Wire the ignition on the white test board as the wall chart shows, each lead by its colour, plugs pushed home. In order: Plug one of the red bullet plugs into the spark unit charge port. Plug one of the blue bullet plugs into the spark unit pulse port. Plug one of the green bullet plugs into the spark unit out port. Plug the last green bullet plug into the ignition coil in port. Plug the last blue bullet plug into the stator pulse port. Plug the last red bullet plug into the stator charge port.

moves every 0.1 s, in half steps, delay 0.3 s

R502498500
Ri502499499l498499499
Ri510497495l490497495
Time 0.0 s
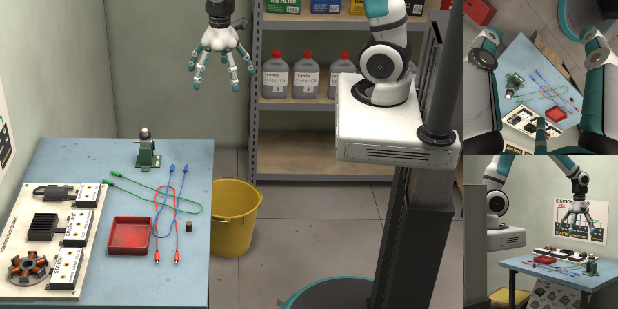C535 R495717659500600500488500401158t500410647i585472647m553573647r447573647l415472647e573597628

Ri519494489l481494489
Ri518494489l482494489
Ri516495489l484495489
Ri512496491l488496491
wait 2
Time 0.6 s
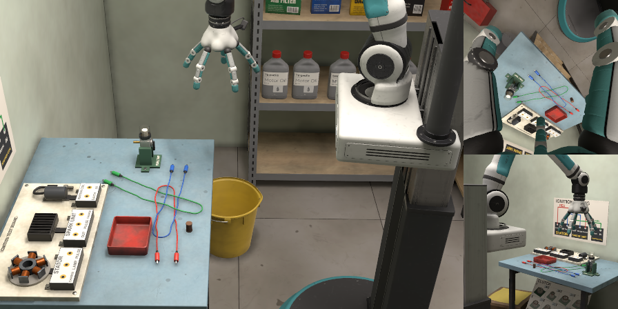C535 R495717659500600500488500401158t500410647i605466635m553573647r447573647l395466635e573597628

R502500496500498500500
R494504472500488500500t500504500m498497500r502497500
R484510444500476498500t500507500m496494500r504494500
R476516416500464496500t500510500m494492500r506492500
R469520396498454496500t500510500m494492500r506492500
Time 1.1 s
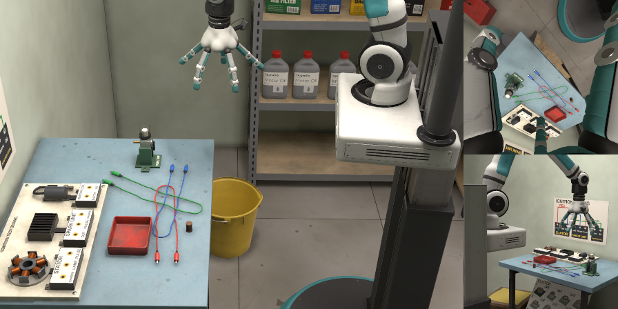C535 R494717656500600500492500400158t500411647i613463629m552572647r448572647l387463629e573597628

R467522388498448498500t500509500m494492500r506492500
R467520388498444498500t500507500m494491500r506491500
R469520390500444500500t500505500m494491500r506491500
R469520390500444500500t500505500m494491500r506491500
R467520390498442500500t500506500m493491500r507491500
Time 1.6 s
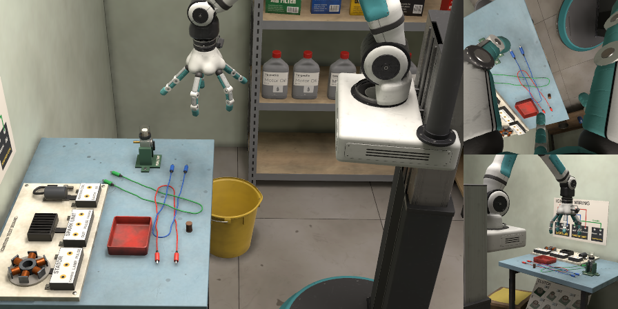C535 R485723628504600501536499407131t500426647i613463629m543559647r457559647l387463629e564600621

R467522390498442502500t500507500m493491500r507491500
R469520390498444502500t500508500m493491500r507491500
R469520392498446504500t500508500m493491500r507491500
R467520392498448504500t500508500m493491500r507491500
R467520392498450504500t500508500m493491497r507491497
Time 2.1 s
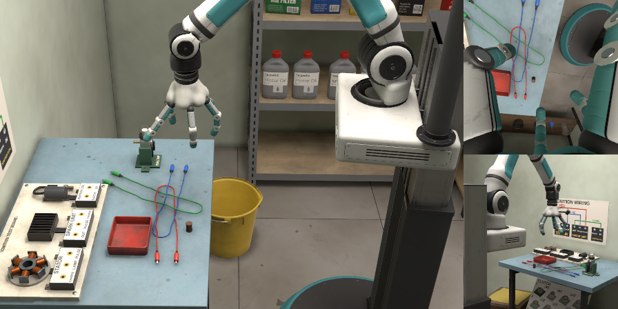C535 R475729597503600504580500439103t500435647i613463629m533546647r467546647l387463629e554605610

R467520390496452506500t500509500m493490493r507490493
R469520392496454508500t500510500m493490490r507490490
R469520392496458508500t500510499m494491488r506491488
R469520394496462508500t500511495m494492492r506492492
R474516410498472508500t500511492m494492496r506492496
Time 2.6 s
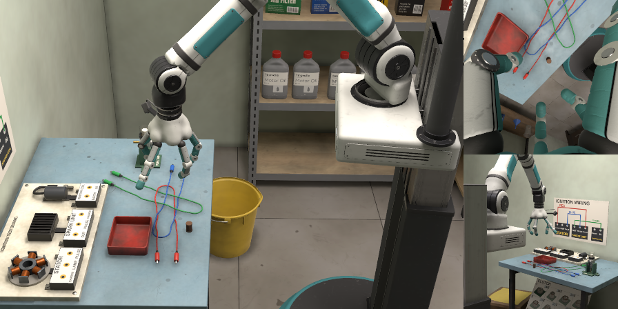C535 R466735569498600503598503479073t500447647i613463629m524533642r476533642l387463629e546612599

R480512434498480506500t500511489m494492499r506491499
R490504466496490504500t500510490m494491499r506491499
Rt500510494m497495500r503495500
R502496502498500502500t500509497m497496500r503496500
Rt500507499m498497500r502497500
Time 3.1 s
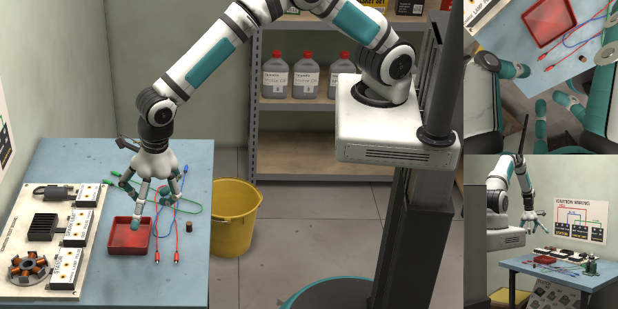C535 R458740545492600500599508507037t500467635i613463629m514519633r486518633l387463629e540623586

Rt500506500
Rt500505500
R504498504t500505500
R504496506
Rt500502498i499500501m498498498r502498498l501500501
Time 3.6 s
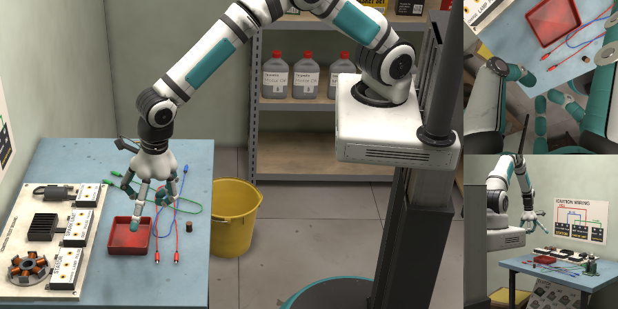C535 R458740544491600499599509507022t500478633i613463629m510514633r490514633l387463629e540623586

Rt500501500i500501500m499500500r501500500l500501500
Rt500502499i500501500m499499499r501499499l500501500
Rt500504498i498501502m498497498r502498498l502501502
Rl496498495
Rl505501504
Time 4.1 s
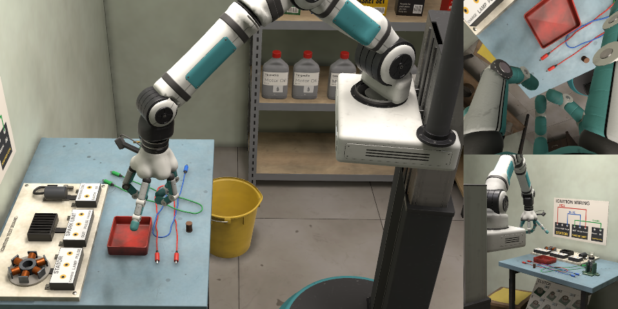C535 R458740545491600499599509507018t500482632i611464631m509513632r491513632l389464631e540623587

Ri501499499l507502506
Rr500499500l512504510
Rl513504509
Rl513504508
Rl514504508
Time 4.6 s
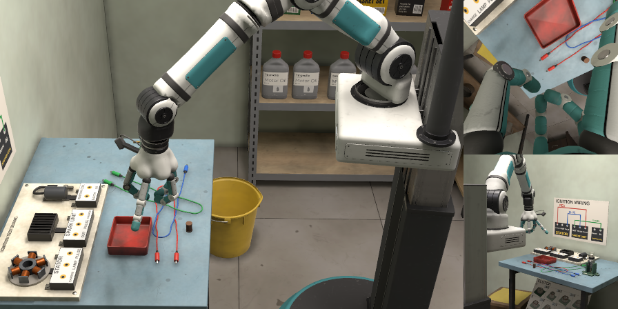C535 R458740545491600499599509507012t500485630i610464632m508510630r492511630l397467638e540623587

Rl514505507
Rl514505506
Rl515505506
Rl515505505
Rl515505504
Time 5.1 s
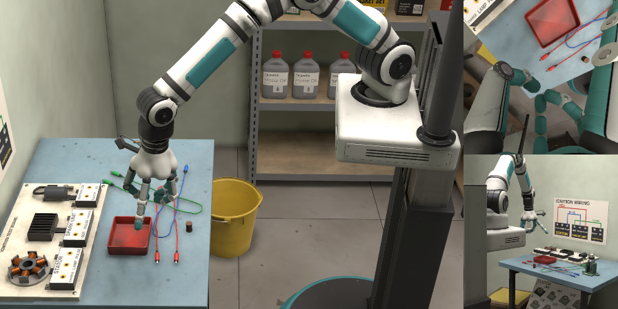C535 R458740545491600499599509507011t500485630i610464632m508510630r492510630l418473650e540623587

Rl515505503
Ri503499497l515505502
Ri492503506l515505502
Ri491503507l515505501
Ri488504510l515505500
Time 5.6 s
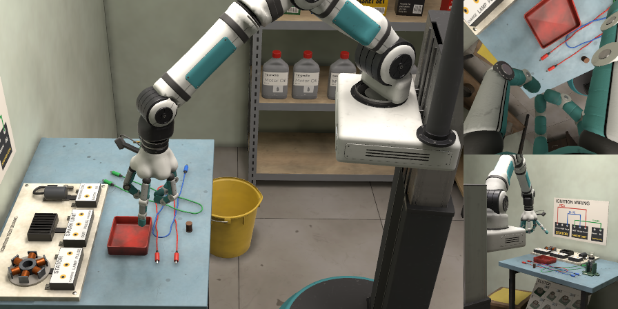C535 R458740545491600499599509507011t500485630i610464631m508510630r492510630l437480655e540623587

Ri487504509l515505499
Ri486504508l515505498
Ri486505507l515505498
Ri486505506l515505497
Ri485505506l515505496
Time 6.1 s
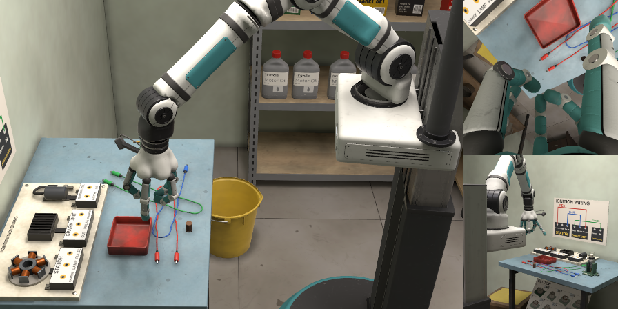C535 R458740545491600499599509507011t500485630i594469644m508510630r492510630l460487656e540623587

Ri485505505l515505495
Ri485505504l514504495
Ri485505503l514504494
Ri485505502l514504493
R504512502i485505502l513504492
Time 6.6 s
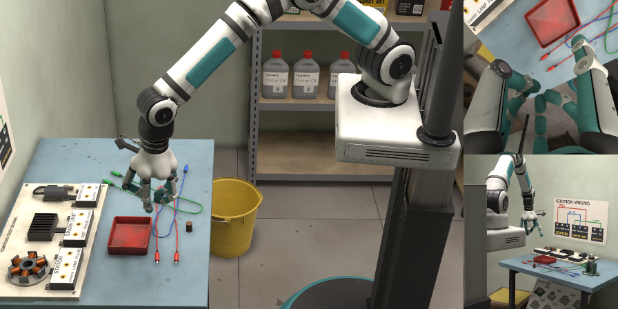C535 R458740545491600499599509507011t500486630i570477654m508510630r492510630l484495650e540623587

R504538502i485505501l513504492
R502568502i485505500l512505491
R502592500i485505499l511505491
R504594502i485505498l511505490
R504576502i485505498l511505490
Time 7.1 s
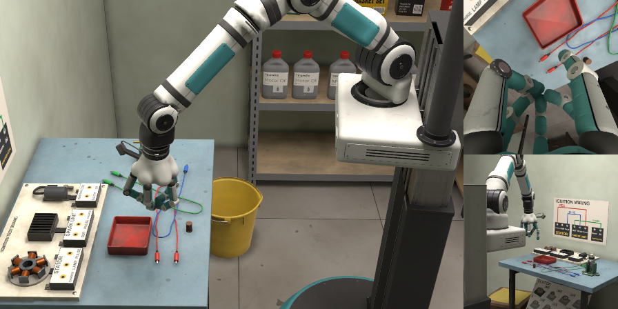C535 R459749545491600499599509507011t500486630i548485656m508510630r492511631l502499641e537627585

R504548502i485505497
R504518502i485505496l511505490
R502500502i486505495m499499500
Ri486504495l511505490
Ri486504494
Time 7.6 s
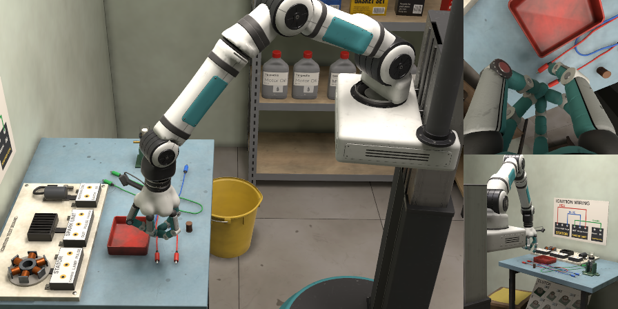C535 R459766545491600499599509507012t500486629i526492653m509512631r492511631l504500639e532636582

Ri488504495
Ri487504493l510504490
Ri487504493
Ri487504493
Ri487504493
hold
hold
Rl511503490
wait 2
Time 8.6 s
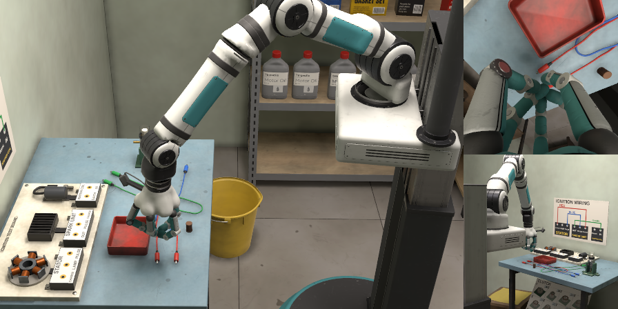C535 R459766545491600499599509507014t500486629i514495648m509513632r492511631l505502637e532636582

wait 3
Ri487505493
Ri488507492l509503491
Ri488507492l509503491
Ri489508492l507502492
Ri489508492l507502492
Ri489508492l507502492
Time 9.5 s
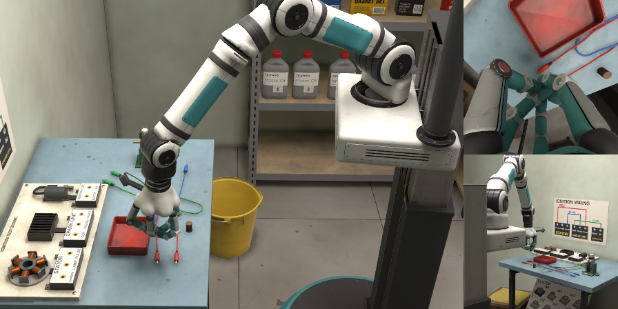C535 R459766545491600499599509507015t500485630i505494645m509515632r492511631l510503632e532636582

Ri489508492l507502491
Rl508502491
Ri489508492
Rt500491505i512501505m501499501r498502502l488496509
Rt500481505i565483508l436479523
Rt500486502i607470484m502500501l384462502
Rt500496499m501500500l390464487
Rt500503499
Rm500499500
hold
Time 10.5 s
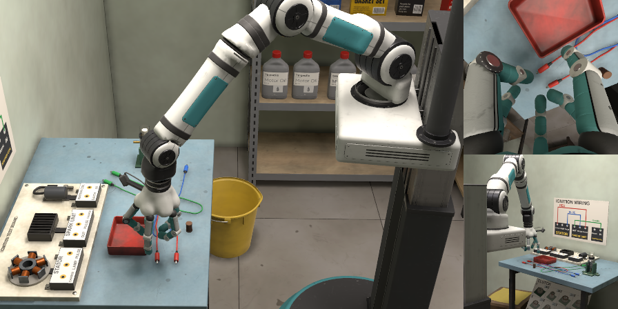C535 R459766545491600499599509507027t500470633i594469643m510514633r490513633l415472648e532636582

Rt500501499
Rt500504499
Rt500506500
Rt500506500
Rt500505500
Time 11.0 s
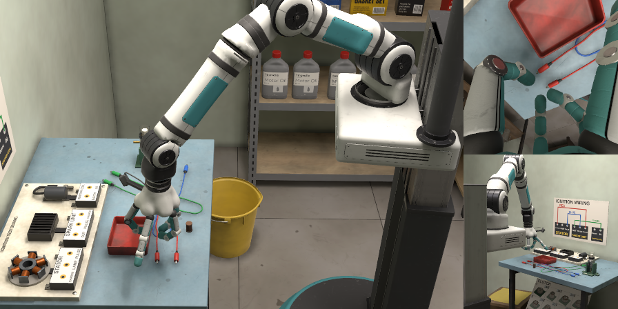C535 R459766545491600499599509507023t500475633i612463629m510514633r490513633l387463629e532636582

Rt500501499m499499499r501499499l500500501
Rt500503498i497501502m498497498r502498498l503501503
Rt500502500i500500499m500501500r500501500l500500501
Ri501500499
Rm501502501
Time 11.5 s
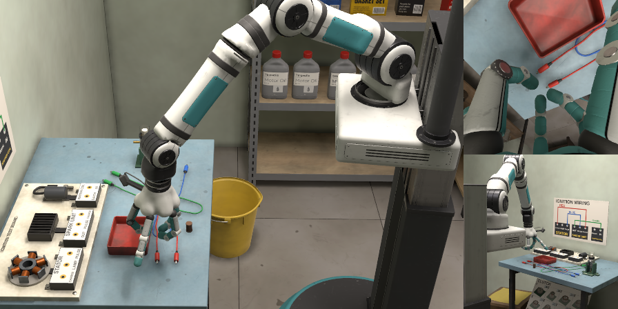C535 R459766545491600499599509507018t500481632i612463630m510513632r491513632l387463629e532636582

hold
hold
Rl509503507
Rl512504510
Rl513504510
Rl513505509
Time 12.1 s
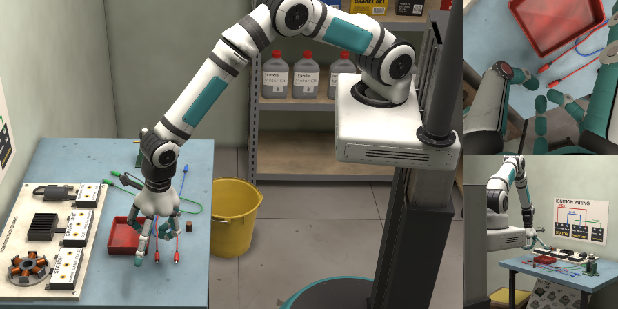C535 R459766545491600499599509507018t500483632i613463629m510514633r490514632l389464630e532636582

Rl513505508
Rl514505507
Rl514504507
Rl514504506
Rl515505505
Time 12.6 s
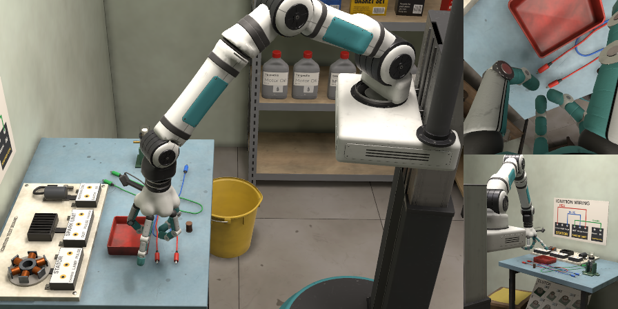C535 R459766545491600499599509507018t500483632i613463629m510514633r490514632l409471645e532636582

Rl515505504
Rl515505503
Rl515505503
Ri500500499l515505502
Ri491503507l515505501
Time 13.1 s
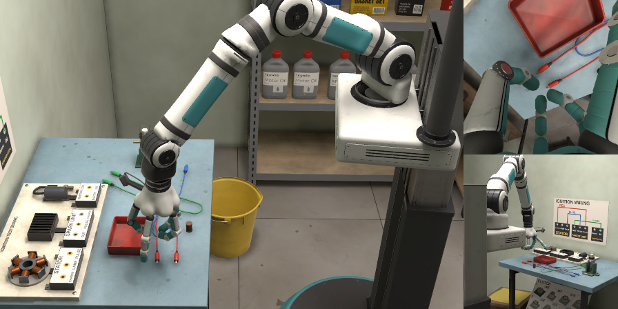C535 R459766545491600499599509507018t500483632i613463629m510514633r490514632l429477652e532636582

Ri488504510l515505500
Ri487504509l515505499
Ri487504509l515505499
Ri486504508l515505498
Ri486505507l515505497
